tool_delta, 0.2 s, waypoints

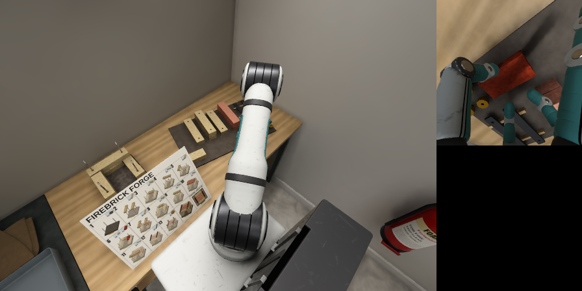R 183 822 763, 0 100 0, -49 0 87, 58, tips 0 -37 146, 113 -37 129, 22 30 147, -22 30 146, -112 -36 130. Base. Camera 900, 0 80 61, 100 0 0

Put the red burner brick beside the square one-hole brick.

R502503530500500500501t500500500i500500500m500500500r500500500l498500498 B500500500
